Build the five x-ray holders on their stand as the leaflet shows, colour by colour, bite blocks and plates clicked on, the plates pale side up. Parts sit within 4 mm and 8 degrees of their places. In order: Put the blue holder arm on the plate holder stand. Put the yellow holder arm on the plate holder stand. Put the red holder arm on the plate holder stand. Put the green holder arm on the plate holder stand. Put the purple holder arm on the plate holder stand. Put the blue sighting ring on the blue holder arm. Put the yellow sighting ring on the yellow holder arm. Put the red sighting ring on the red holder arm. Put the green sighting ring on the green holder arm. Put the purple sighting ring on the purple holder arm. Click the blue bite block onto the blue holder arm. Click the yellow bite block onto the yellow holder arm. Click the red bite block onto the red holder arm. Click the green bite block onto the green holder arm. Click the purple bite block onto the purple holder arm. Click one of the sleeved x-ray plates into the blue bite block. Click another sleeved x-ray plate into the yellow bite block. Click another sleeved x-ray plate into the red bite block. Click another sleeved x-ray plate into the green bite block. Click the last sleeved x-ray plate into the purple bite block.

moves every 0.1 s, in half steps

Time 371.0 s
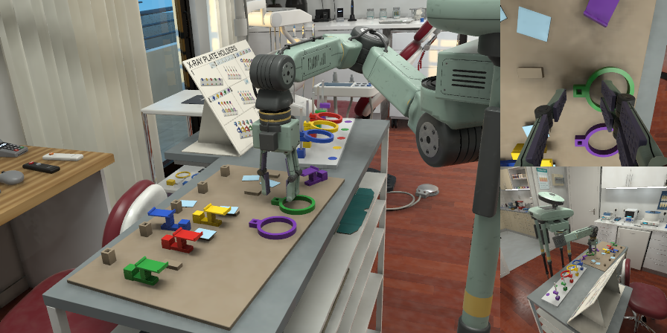C521 R511605486500600500589500455049e569548555

R502524501e499504502
R500512500
hold
hold
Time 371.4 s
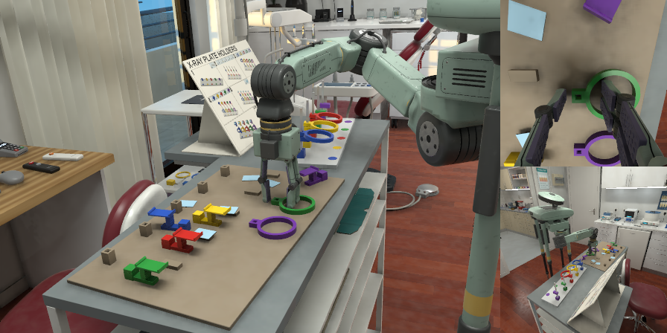C521 R511610486500600500589500455049e569548555

R500500500500500500476
hold
hold
hold
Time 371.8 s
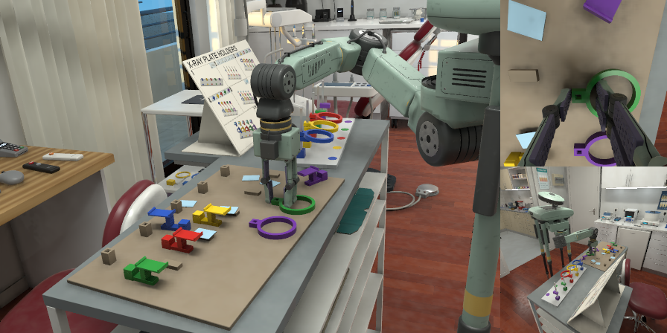C521 R511610486500600500589500455036e569548555

hold
hold
hold
R500500500500500500492
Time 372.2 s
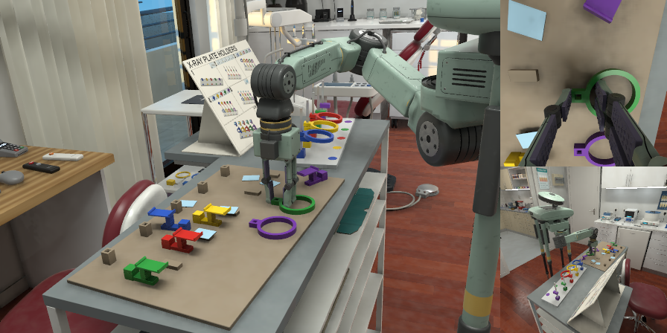C521 R511610486500600500589500455032e569548555

hold
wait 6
R504476506
R513452516
R528442536
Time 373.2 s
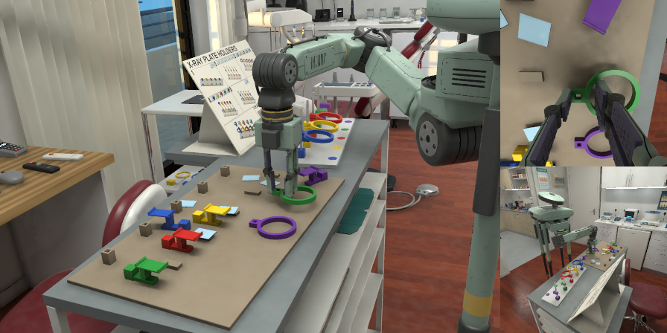C521 R512603488500600500589500455032e572547555

R543446557e580496516
R556454573500498500500e599506517
R562462580501496498500e603518517
R561470582501496498500e601526512
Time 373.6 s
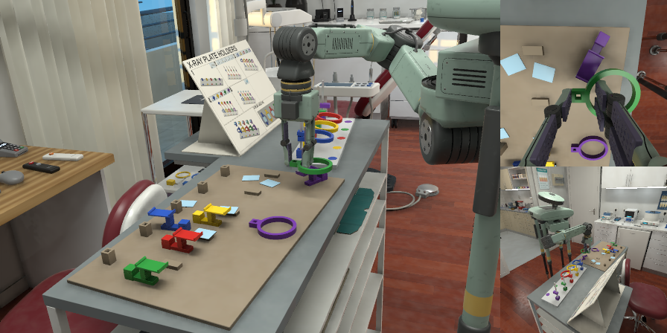C521 R524594504499600500590501456032e591549559

R563474583501496498500e602524504
R564476585501496498500e615502489
R566476586503496499500e622480473
R562474586503496499500e611482468
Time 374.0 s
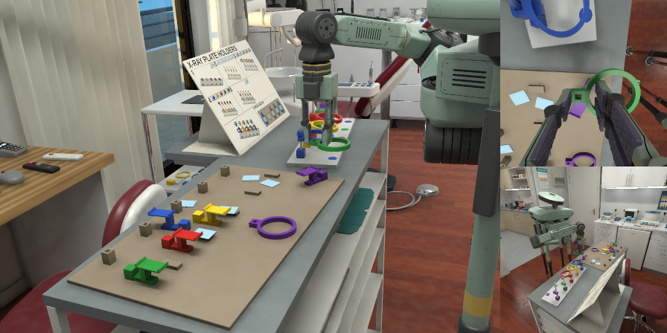C521 R537589521499600500591501459032e615550558

R556474588502494501500e597488465
R550474592e583488463
R545474595501496498500e564494470
R537474598501496498500e547482470
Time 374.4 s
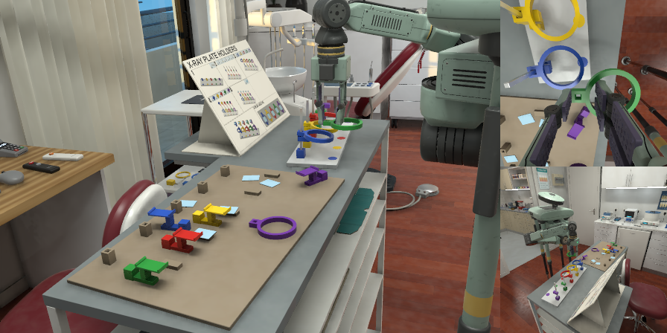C521 R546584538499600500592501462032e632549551

R529474601502496501500e533486477
R524472603502496501500e515496491
R517474605502494501500e500500500
R507476607e490474494
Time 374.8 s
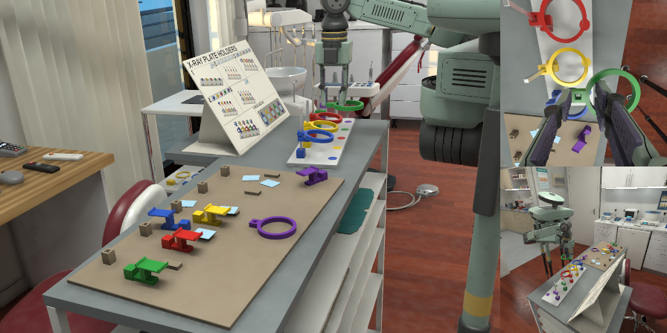C521 R551578560498600499594502465032e637547548

R501476607504496500500e479470498
R499472606504496500500e468484510
R497474607502496501500e460494518
R496476604502496501500e456496518
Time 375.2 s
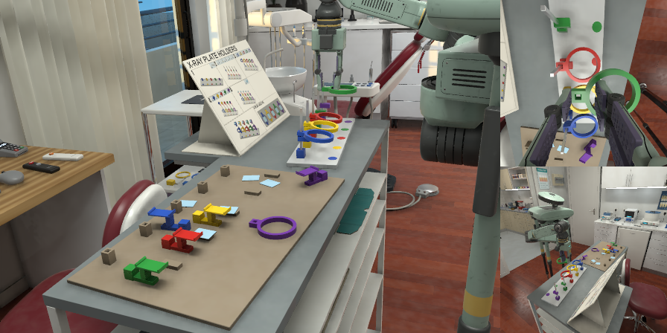C521 R551572585498600499595502468032e631543550

R497476607504496502500e448494520
R497478607e442494519
R496482598503498499500e439492516
R496494578
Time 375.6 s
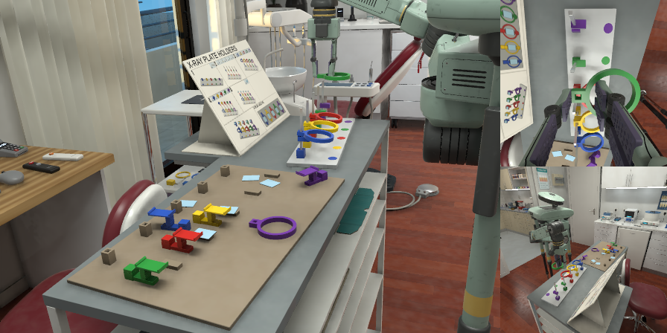C521 R551567606497600499595503470032e618542553

R497506555
R498508532
hold
R497502501
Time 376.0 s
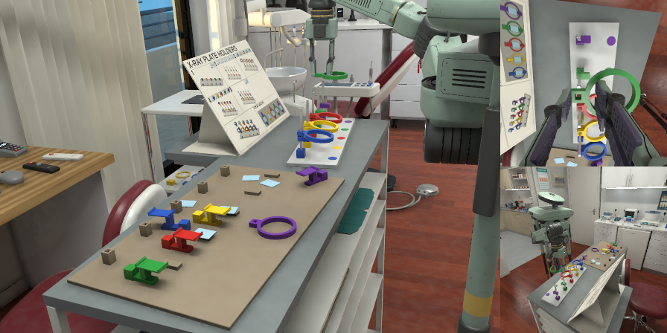C521 R550568611497600501595503470032e613543555

hold
hold
hold
R498518499502502501500
R496534498
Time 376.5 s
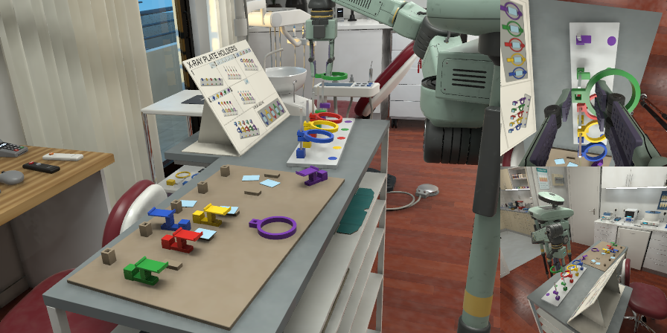C521 R550570611497600501595503470032e614544555

R498536499
R500528500501500503500
R500526500
R497528501500500500500e509508499
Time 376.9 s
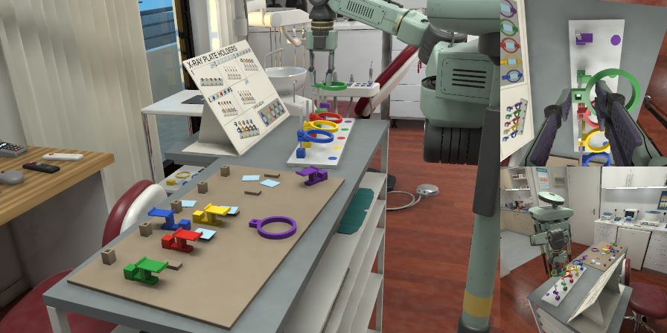C521 R550577611496600502595504470032e617548556

R497540501
R497550501
R500560500
R500556500
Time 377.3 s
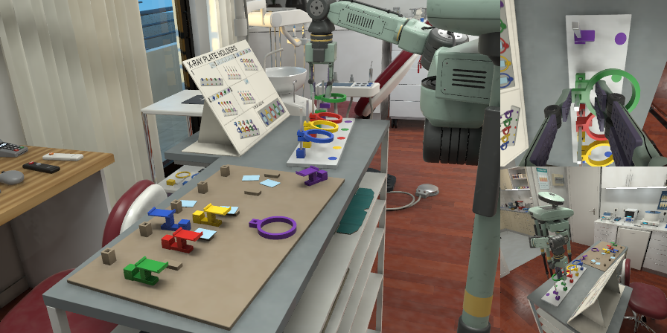C521 R549586611497600502595504469032e619552557

R498546499e513518501
R499532502
R500516500
R500506500
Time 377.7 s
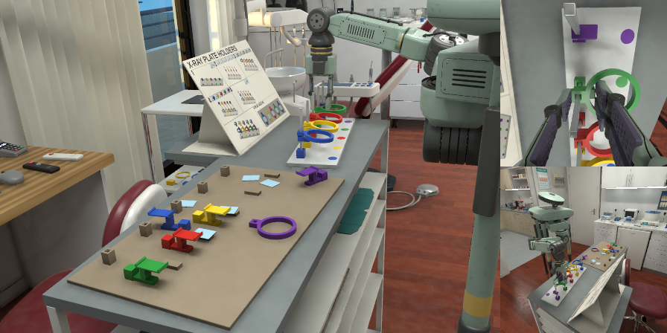C521 R549594611497600502595504470032e621555557

hold
hold
R500502500500500500517
hold
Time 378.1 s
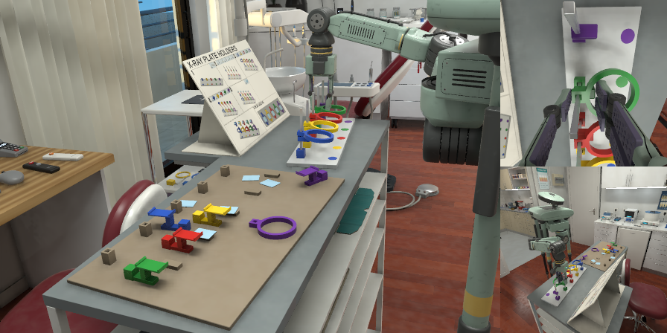C521 R549594611497600502595504470036e621555557

hold
hold
hold
hold
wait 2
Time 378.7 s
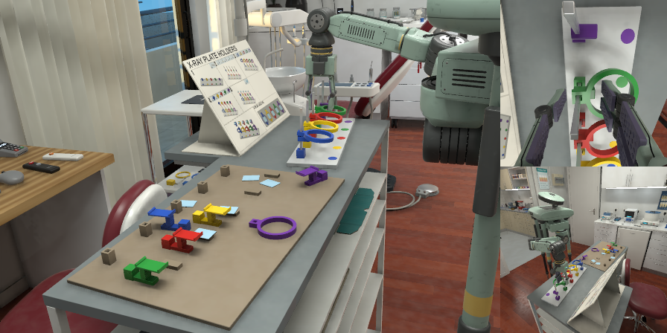C521 R549594611497600502595504469049e621555557

R499474497
R496452488
R488448460
R478462432e512474488
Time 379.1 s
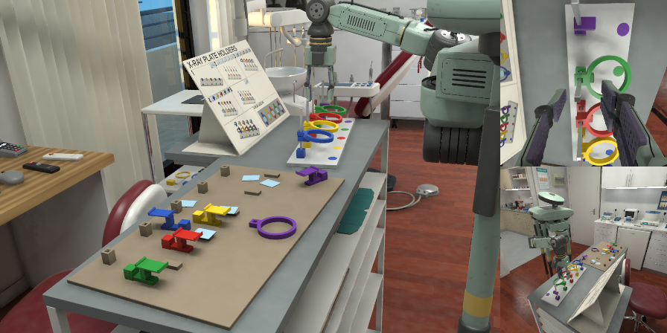C521 R548586606496600502595504469049e621552557

R470478412500502500500e516478487
R464490398e515486491
R462500393498502499500e511494494
R463506396498504499500e504492495
